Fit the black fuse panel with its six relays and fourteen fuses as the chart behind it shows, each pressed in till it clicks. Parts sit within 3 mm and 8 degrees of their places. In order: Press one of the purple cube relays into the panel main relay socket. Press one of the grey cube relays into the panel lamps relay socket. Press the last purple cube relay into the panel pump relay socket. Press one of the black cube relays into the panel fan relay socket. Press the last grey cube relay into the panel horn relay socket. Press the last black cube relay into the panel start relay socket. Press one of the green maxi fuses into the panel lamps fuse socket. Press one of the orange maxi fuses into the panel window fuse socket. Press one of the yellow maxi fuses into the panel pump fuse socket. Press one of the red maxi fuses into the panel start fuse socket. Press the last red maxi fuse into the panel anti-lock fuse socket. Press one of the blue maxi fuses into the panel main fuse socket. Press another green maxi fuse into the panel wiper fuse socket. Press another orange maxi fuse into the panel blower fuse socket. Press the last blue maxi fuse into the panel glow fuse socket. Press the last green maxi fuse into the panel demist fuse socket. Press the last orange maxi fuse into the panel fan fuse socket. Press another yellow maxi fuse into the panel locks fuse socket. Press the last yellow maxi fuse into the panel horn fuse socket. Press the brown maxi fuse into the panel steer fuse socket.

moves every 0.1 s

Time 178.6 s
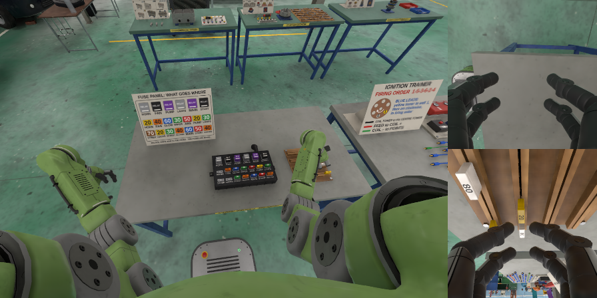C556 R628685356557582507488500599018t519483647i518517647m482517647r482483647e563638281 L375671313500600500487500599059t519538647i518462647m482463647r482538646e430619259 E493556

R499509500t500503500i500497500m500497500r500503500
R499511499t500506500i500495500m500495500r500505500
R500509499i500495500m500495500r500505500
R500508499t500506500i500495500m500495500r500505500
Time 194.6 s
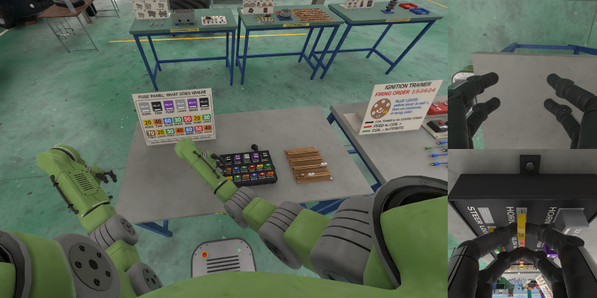C556 R500684345557582509485500599002t519490645i518508645m482504645r482494645e518631283 L375671313500600500487500599059t519538647i518462647m482463647r482538646e430619259 E493556

hold
R502504499
R502508499
R503512498
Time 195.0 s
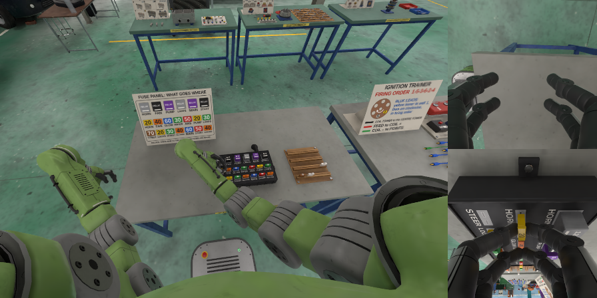C556 R499685345556582509485499599002t518491645i518508645m482504645r482494645e517631284 L375671313500600500487500599059t519538647i518462647m482463647r482538646e430619259 E493556

R504514498
hold
R504509498i500467479
hold
hold
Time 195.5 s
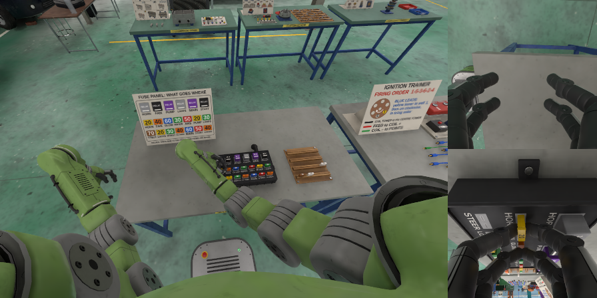C556 R499686346556582510485499599002t518490645i518508645m482504645r482494645e517631285 L375671313500600500487500599059t519538647i518462647m482463647r482538646e430619260 E493556

R503506498t500512495i500482492m500482491r500518491
R503504498t500501500i500500501m500499500r500501500
R502502499t500499500i500501500m500501500r500499500
R502498499t500499500i500501500m500501500r500499500
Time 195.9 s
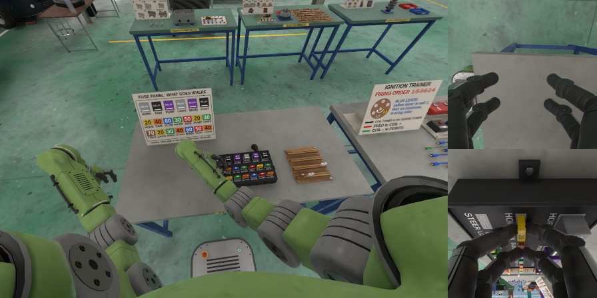C556 R499686345556582509485500599005t518489646i518510646m482506646r482493646e517631284 L375671313500600500487500599059t519538647i518462647m482463647r482538646e430619259 E493556

R502489499t500499499i500501499m500501499r500498499
R504480498t500498499i500502499m500502499r500498499
R516477498t500495500i500505500m500509500r500493500
R532480497500501500500t500494501i500505501m500509501r500493501
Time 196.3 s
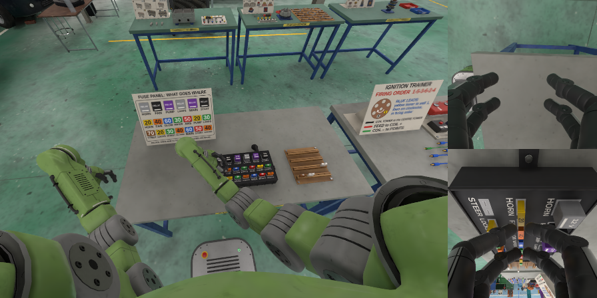C556 R502679344556582509485500599011t518485645i518512645m482509645r482490645e520631282 L376671313500600500487500599059t519538647i518462647m482463647r482538646e430619258 E493556

R545488497t501497501i500504501r500494501
R552495498t501500501m500504501
R555500498t500501501
R555502497i500501500
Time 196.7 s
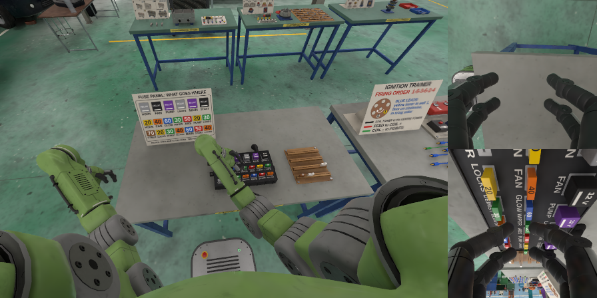C556 R522677344556583508485500599017t519483646i518516646m482516647r482484646e531635276 L375671313500600500487500599059t519538647i518462647m482463647r482538646e430619259 E493556

R555501497r500499500
R555501497500501499500
R555501497
R555502497
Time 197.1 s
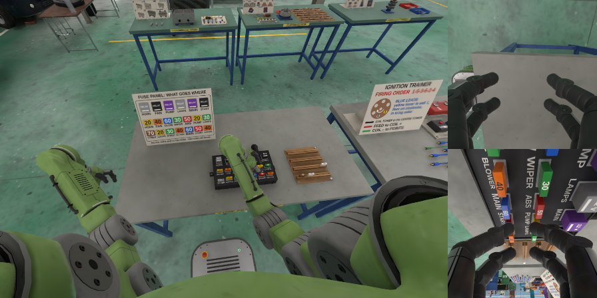C556 R545677343556582508486500599018t518483647i518517646m482517647r482483646e541640269 L375671313500600500487500599059t519538647i518462647m482463647r482538646e430619259 E493556

R555502497
R555501498
R554501498
R554501497500501499500
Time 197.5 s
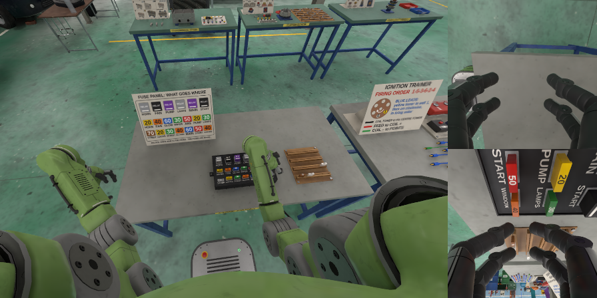C556 R568678343556582508486500599018t518483647i518517646m482517647r482483646e547642264 L375671313500600500487500599059t519538647i518462647m482463647r482538646e430619259 E493556

R554502497
R554502497
R554504498
R552507498
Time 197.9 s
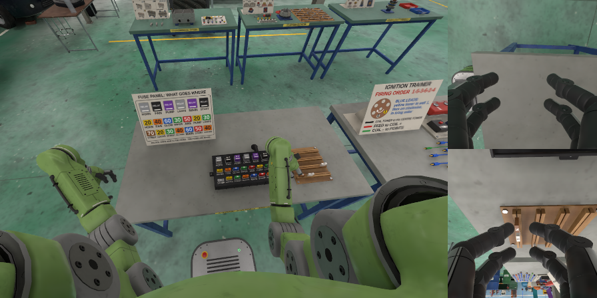C556 R588679342556582507487500599018t518483647i518517646m482517647r482483646e550643262 L375671313500600500487500599059t519538647i518462647m482463647r482538646e430619259 E493556

R544511498
R534513498
R521512499
R511508499
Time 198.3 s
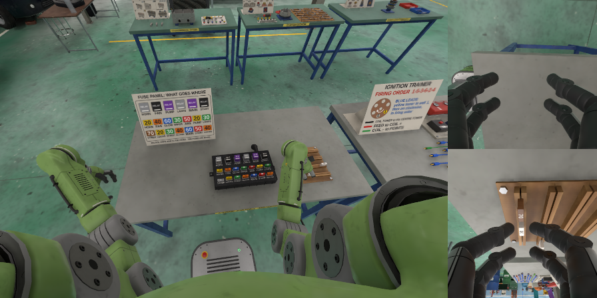C556 R606684341557582507487500599018t518483647i518517646m482517647r482483646e552643263 L375671313500600500487500599059t519538647i518462647m482463647r482538646e429619259 E493556

R504504499
hold
hold
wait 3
R500500499
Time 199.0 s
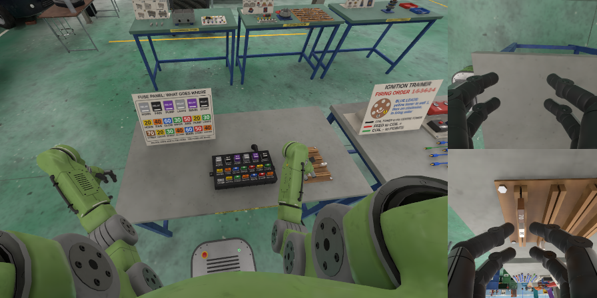C556 R606685341557582507487500599018t518483647i518517646m482517647r482483646e552643262 L375671313500600500487500599059t519538647i518462647m482463647r482538646e430619259 E493556

hold
R500500499
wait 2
R500505499
R500509499t500503500i500498501m500497500r500502501
R500511499t500505500i500496501m500494500r500504501
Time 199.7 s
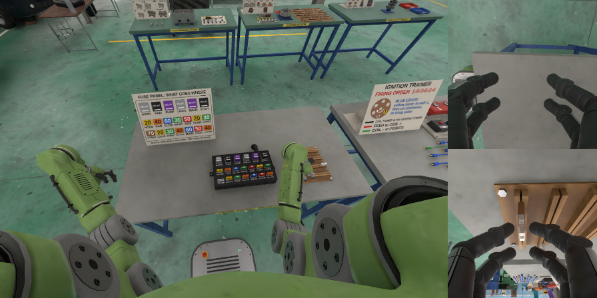C556 R606687341557582507487500599017t518484647i518516646m482516647r482483646e552644262 L375671313500600500487500599059t519538647i518462647m482463647r482538646e430619259 E493556

R500510499t500505500i500495500r500505500
R500509499t500505500i500494500m500494500r500506500
R501507499t500505500i500494500m500494500r500506500
R501504499t500501500i500497500m500494500r500506500
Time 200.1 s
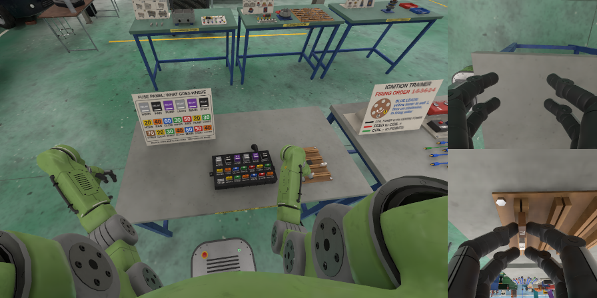C556 R606691341557582507487500599006t518489647i518511647m482509647r482490647e552644262 L375671313500600500487500599059t519538647i518462647m482463647r482538646e430619259 E493556

Ri500500499m500495499r500506499
Rt500510495i500485493m500487494r500513494
Rt500520490i500472485m500476485r500525485
Rt500527485i500463477m500467476r500533477
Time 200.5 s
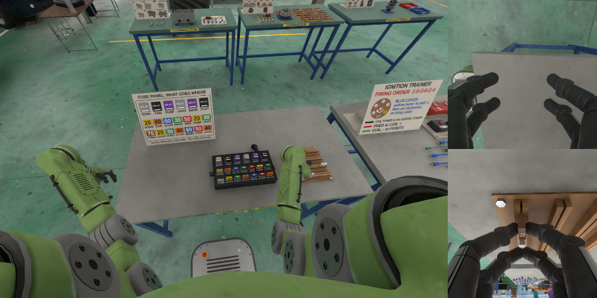C556 R606692341557582507487500599003t518491646i518509646m482505646r482494646e552644262 L375671313500600500487500599059t519538647i518462647m482463647r482538646e430619259 E493556

hold
R500498499
R500492499m500469478
R500484500
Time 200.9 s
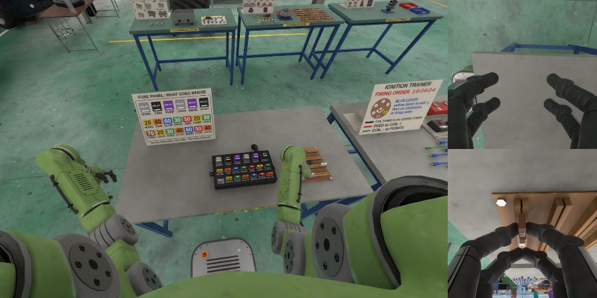C556 R606690341557582507487500599002t518492646i518509646m482504645r482495645e552644262 L375671313500600500487500599059t519538647i518462647m482463647r482538646e430619259 E493556

R498474499
R493466499
R478467497500501500500
R462473496
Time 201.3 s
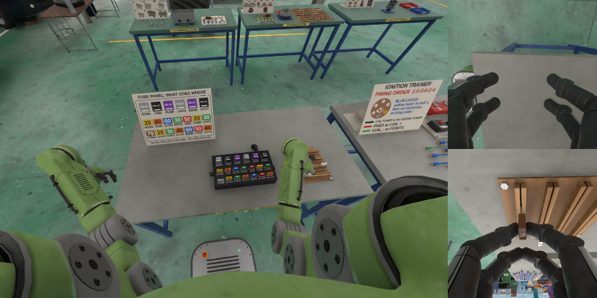C556 R602678341557582508487500599002t518492646i518509646m482504645r482495645e552643262 L375671313500600500487500599059t519538647i518462647m482463647r482538646e429619259 E493556

R451484495
R447493495
R446499495
R445500495
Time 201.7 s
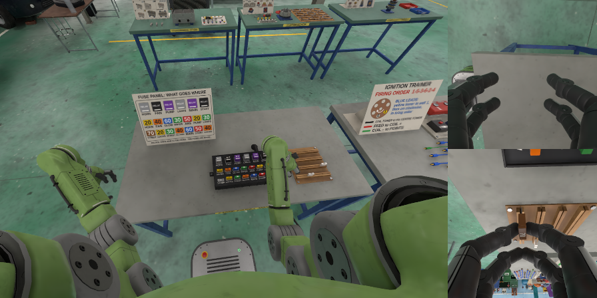C556 R583673339557582508488500599002t518492646i518509646m482504645r482495645e549642260 L375671313500600500487500599059t519538647i518462647m482463647r482538646e430619259 E493556

R445501495
R445501495
R445500495
R445500495
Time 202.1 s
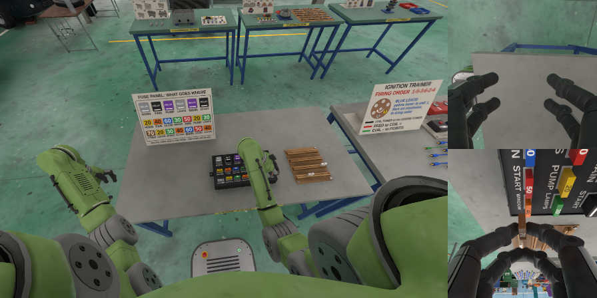C556 R557674337558581507488500599002t518492646i518509646m482504645r482495645e545641262 L375671313500600500487500599059t519538647i518462647m482463647r482538646e430619259 E493556

R445500495
R445500495500499501500
R446501495
R446500495
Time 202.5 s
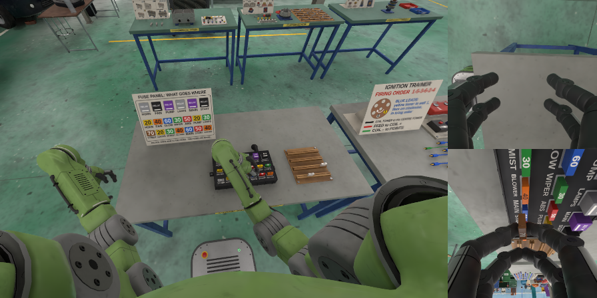C556 R534674336557582508487499599002t518492646i518509646m482504645r482495645e539637266 L375671313500600500487500599059t519538647i518462647m482463647r482538646e430619259 E493556

R446500494
R446500494
R448502495
R453505495
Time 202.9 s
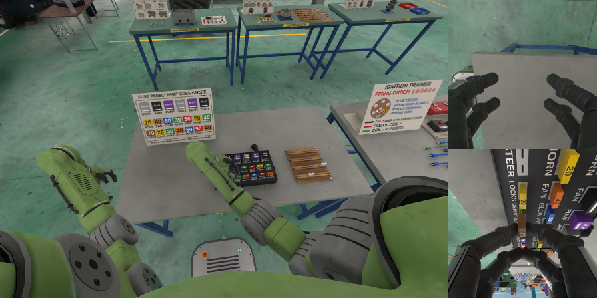C556 R513674334558581508487500599002t518492646i518509646m482504645r482495645e528627273 L375671313500600500487500599059t519538647i518462647m482463647r482538646e430619259 E493556

R466512496
R481517497
R493514498
R499507498
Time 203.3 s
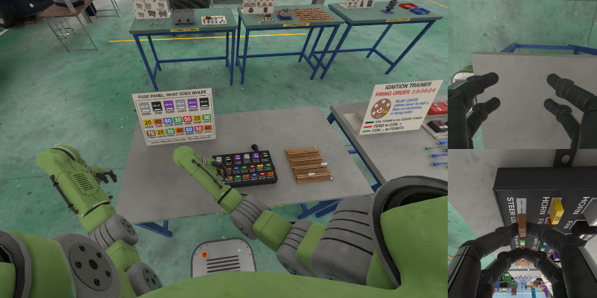C556 R501679333558581507487500599002t518492646i518509646m482504645r482495645e522629275 L376671313500600500487500599059t519538647i518462647m482463647r482538646e431619259 E493556

R502503499
hold
R501499499
Re498488502
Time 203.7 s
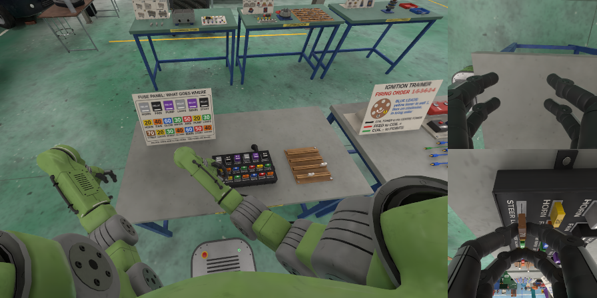C556 R501681333557582508487500599002t518492646i518509646m482504645r482495645e522629275 L375671313500600500487500599059t519538647i518462647m482463647r482538646e430619259 E493556

Re498488502
Re498490502
hold
hold
R501500499500501500500
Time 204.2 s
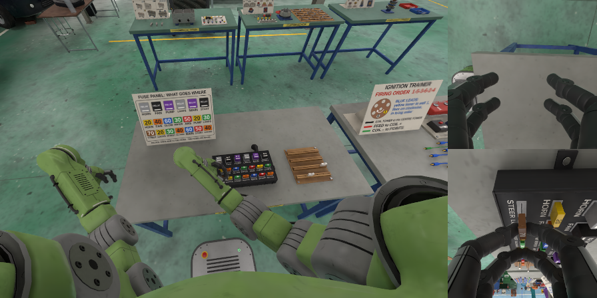C556 R501681333557582508487500599002t518492646i518509646m482504645r482495645e522629275 L375671313500600500487500599059t519538647i518462647m482463647r482538646e430619259 E493556

R501502499500503500500
R501506499
R501509499
R501507499
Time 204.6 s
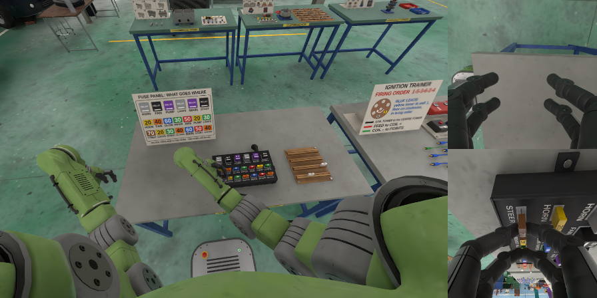C556 R501683333557582506490500599002t518492646i518509646m482504645r482495645e522630276 L375671313500600500487500599059t519538647i518462647m482463647r482538646e430619259 E493556

hold
Re501492499
Re501492499
hold
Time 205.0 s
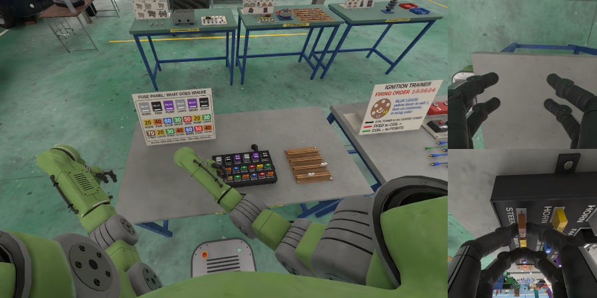C556 R501684333557582506490500599002t518492646i518509646m482504645r482495645e521629276 L375671313500600500487500599059t519538647i518462647m482463647r482538646e430619259 E493556

hold
R502505499
R503509499
R503511498
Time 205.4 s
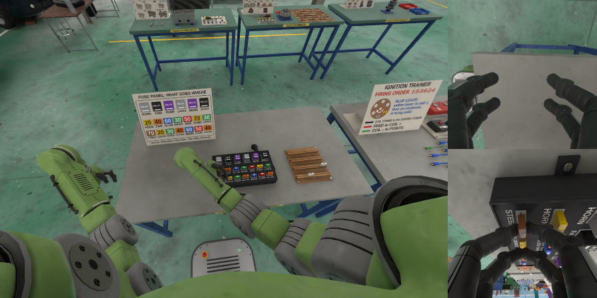C556 R501685333557582507490499599002t517492646i518509646m482504645r482495645e521629277 L375671313500600500487500599059t519538647i518462647m482463647r482538646e430619260 E493556

R504514498
hold
R504509499
hold
